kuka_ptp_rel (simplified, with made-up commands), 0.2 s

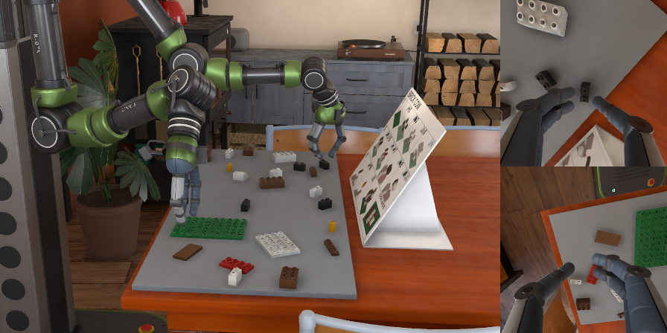R joints 20 -5 120 -39 -100 -117, 388 -403 134, 0 0 -100, 9 100 0, 26, tips 0 -22 146, 12 21 147, -12 21 147. L joints -1 29 64 -18 -64 -146, 677 229 59, -10 -6 -99, 87 48 -11, 25, tips 0 22 146, 12 -21 146, -12 -21 146. Torso joints 631. Base. Camera 604 -1505 610, -8 94 -33, 100 8 0

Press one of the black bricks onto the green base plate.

R: GRIP(26.6)
L: PTP_REL {A1 0.08, A2 0.18, A3 -1.99, A4 -0.27, A5 1.75, A6 0.58}
L: GRIP(26.0)
